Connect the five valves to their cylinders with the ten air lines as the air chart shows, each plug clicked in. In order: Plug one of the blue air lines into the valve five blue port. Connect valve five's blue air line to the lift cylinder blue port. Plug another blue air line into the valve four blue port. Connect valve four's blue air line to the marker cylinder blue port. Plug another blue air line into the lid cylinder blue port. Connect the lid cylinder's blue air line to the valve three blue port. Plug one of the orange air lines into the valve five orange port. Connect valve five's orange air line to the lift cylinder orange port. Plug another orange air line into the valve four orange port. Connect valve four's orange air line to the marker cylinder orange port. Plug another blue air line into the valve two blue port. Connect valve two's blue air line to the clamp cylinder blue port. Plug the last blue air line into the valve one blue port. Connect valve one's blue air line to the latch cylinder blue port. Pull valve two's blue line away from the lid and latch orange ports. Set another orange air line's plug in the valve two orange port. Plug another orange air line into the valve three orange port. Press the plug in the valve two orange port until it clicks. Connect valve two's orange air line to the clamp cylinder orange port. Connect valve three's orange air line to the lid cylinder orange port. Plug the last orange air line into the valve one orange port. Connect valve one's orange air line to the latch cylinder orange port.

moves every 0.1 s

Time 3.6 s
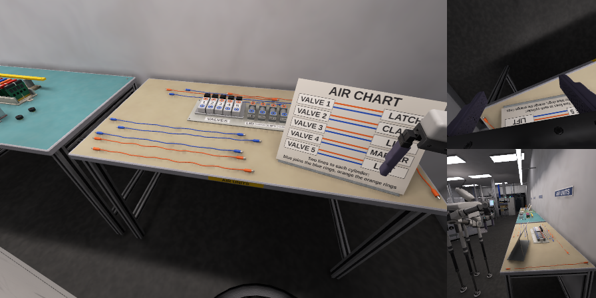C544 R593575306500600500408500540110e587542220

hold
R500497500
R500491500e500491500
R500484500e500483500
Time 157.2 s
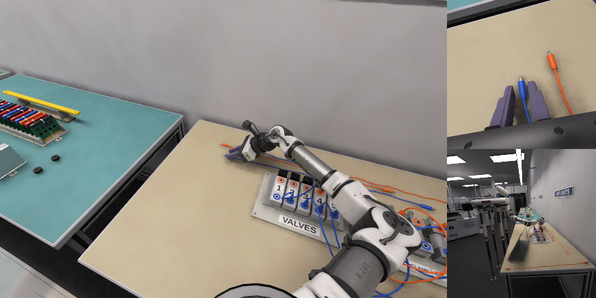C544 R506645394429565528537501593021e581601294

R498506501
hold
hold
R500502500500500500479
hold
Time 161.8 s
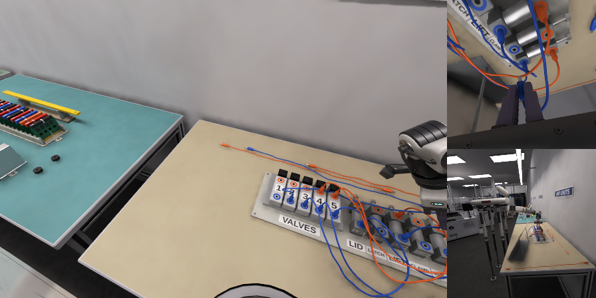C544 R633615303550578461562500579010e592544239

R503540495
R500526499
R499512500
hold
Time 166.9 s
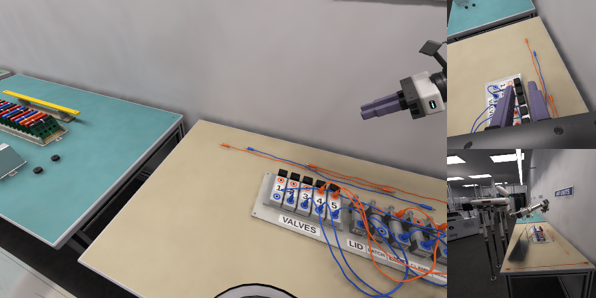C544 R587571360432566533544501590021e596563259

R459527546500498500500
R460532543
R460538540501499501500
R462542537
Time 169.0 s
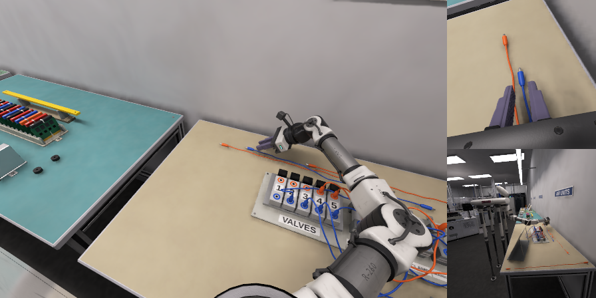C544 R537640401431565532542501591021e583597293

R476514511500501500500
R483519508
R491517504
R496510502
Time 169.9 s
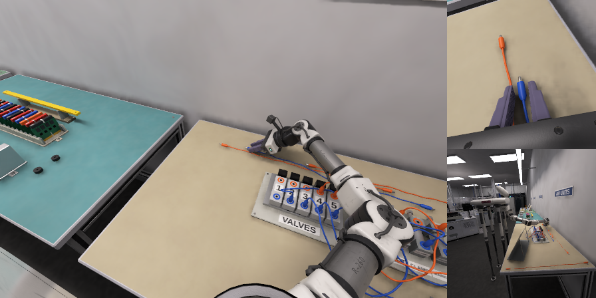C544 R530646405431565532543501590021e580600297

hold
hold
R501503502
hold
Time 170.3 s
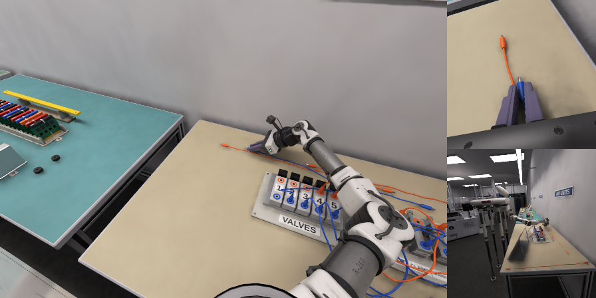C544 R530646405431565532543501590010e580600296

R501503502
R501500502499502497500
R501496502497504493500
R502490500495507489500
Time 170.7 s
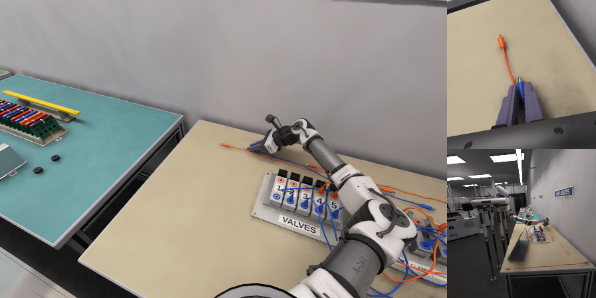C544 R530645405434568532545501589010e580597296

R502484496492512486500e508453500
R504480493490517484500e507440501
R505480489488520483500
R507479483485522483500
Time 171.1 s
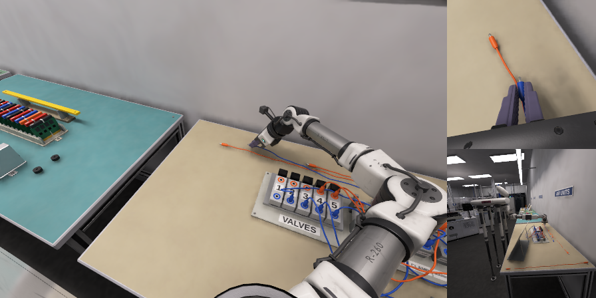C544 R531638402457584534563500578010e582575297

R510475476483525483500
R512472469480526484500
R512471463478527485500e482449503
R511470459475527486500e486472505
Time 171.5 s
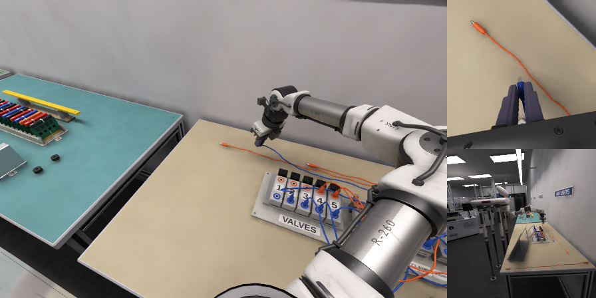C544 R536627391488597520586500551010e577550297

R512469455473527488500e493491505
R511470452471527491500e494498506
R510471450470527493500e493493504
R509474448469526496500
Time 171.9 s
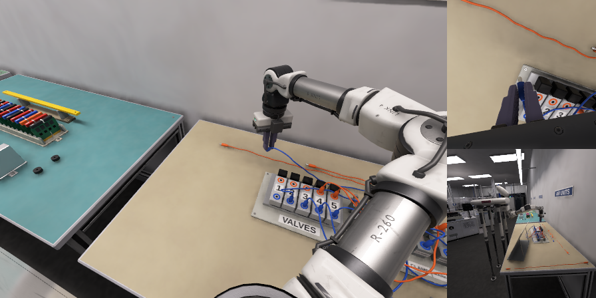C544 R540615372503599485599499516010e574547299

R508477447469526499500
R507484445471527502500
R507494443475528504500
R505512449480525505500
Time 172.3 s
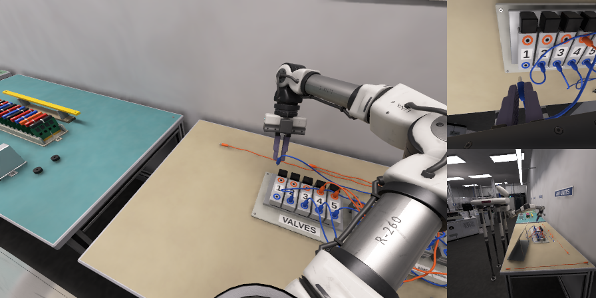C544 R543609351490586450598499479010e576544294

R503533463485519505500
R500543479489511505500
R500540491
R500527497
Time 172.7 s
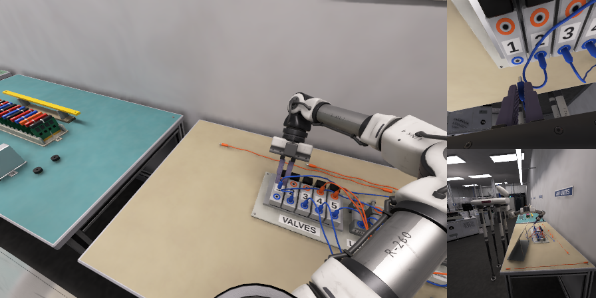C544 R544623340476577440592499461010e582553291

R500512499500500500500
hold
R500500501
hold
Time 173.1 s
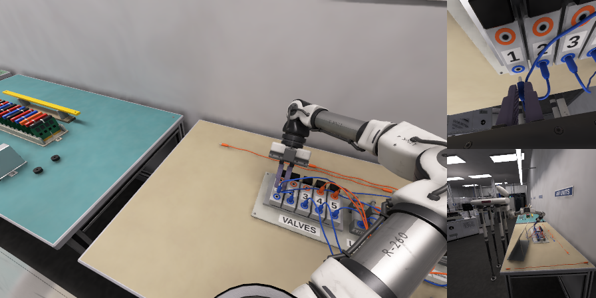C544 R544626340476576440592499461010e582555292

hold
R500504500
R500509500
R500511500
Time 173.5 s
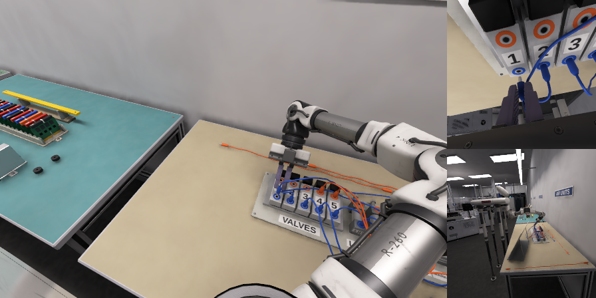C544 R544628340476576440592499461010e582556292

R500509500
R500508500
R500509500
hold
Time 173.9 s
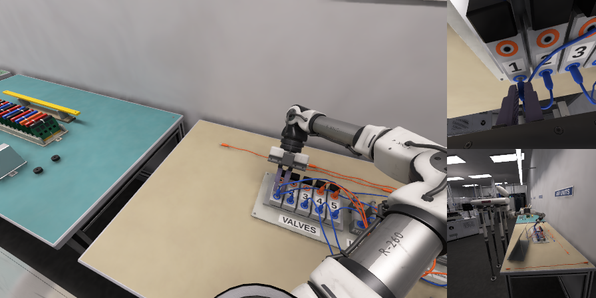C544 R544631340476576440592499461010e582558293

hold
R500503500
hold
hold
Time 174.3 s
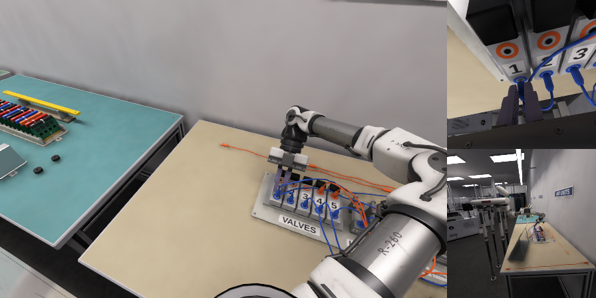C544 R544631340476576440592499461010e582559293

R500506500
R500509500
R500511500
R500512500
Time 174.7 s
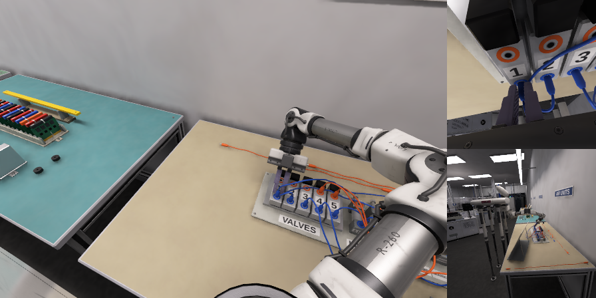C544 R544633340476576439592499461010e582559294

hold
hold
R500503500
R500499500
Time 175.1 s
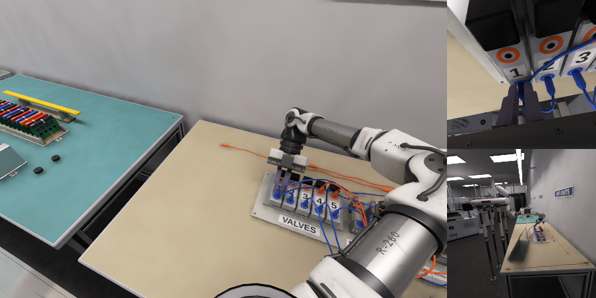C544 R544633340476576440592499461010e582560294

hold
hold
R500498501
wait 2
R500499501500500500511
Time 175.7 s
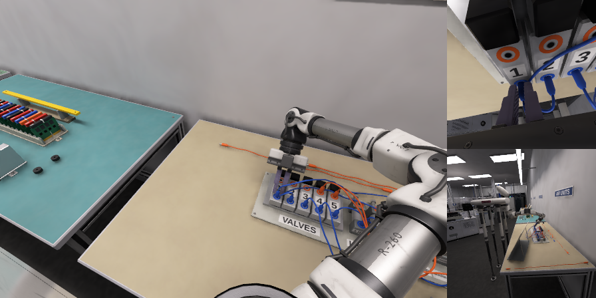C544 R544633340476577440592499461010e582559293

R500500501
hold
hold
hold
R501499500
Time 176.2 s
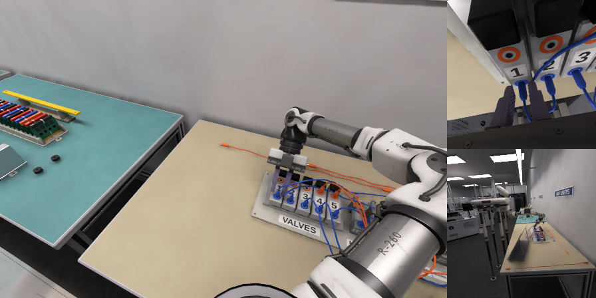C544 R544633340476577440592499461021e582559293

R503489504501500500500
R505475510503501499500
R510459517505503498500
R516449522506506497500
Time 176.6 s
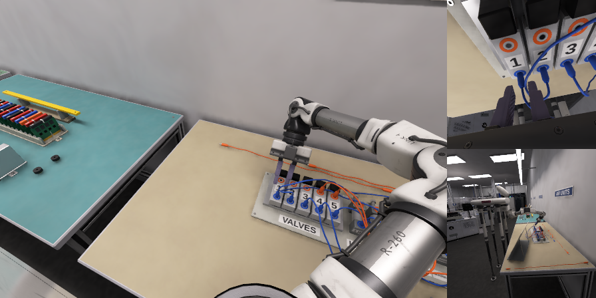C544 R546624344476579444592499460021e581554292

R527448521507514496500e496470487
R539454516508523495500
R552469508509530493500
R561484501509533492500e518494459
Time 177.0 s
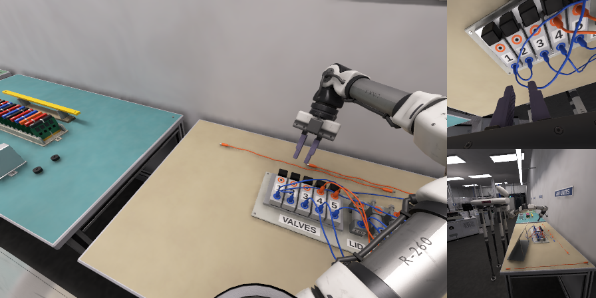C544 R558606350470585457580499440021e582543284

R566497495509533491500e520502456
R568505491508532489500e520509457
R567509489507531487500e517511461
R567510489506530486500e514512465
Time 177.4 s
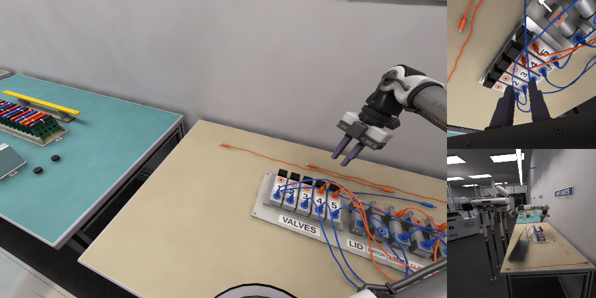C544 R584605348469593483546499411021e590546267

R567510490505528484500e508505472
R567510490504527481500e506505478
R567509491502527479500e503501485
R568508491500528477500e501500494
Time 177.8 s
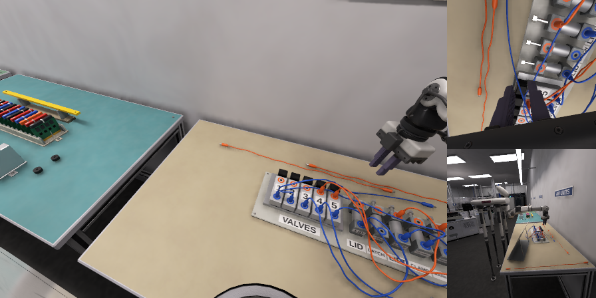C544 R614610343491600499502499400021e593549258

R569507491497528474500e500501504
R568507492495527472500e498501515
R565508493491525470500e494499527
R560508493489522469500e492501536
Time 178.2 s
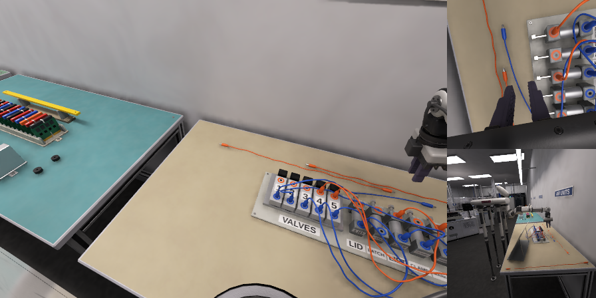C544 R642613340526596489465499406021e592549263

R547510492489514472500
R533512492490506478500
R517509495493501488500
R505504499497499495500
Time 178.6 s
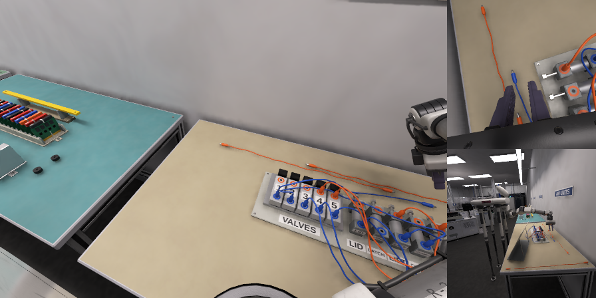C544 R656617337549583473452500412021e590551272

hold
hold
hold
R510504501498499497500
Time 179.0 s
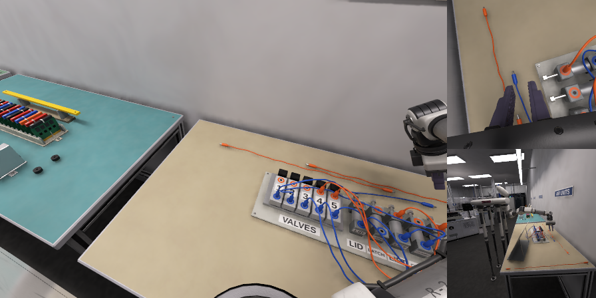C544 R656617337551581473453500412021e590551272

R519511501497498493500
R525525502494497487500
R524536502492495483500e503529515
R519546502493496485500e504538514
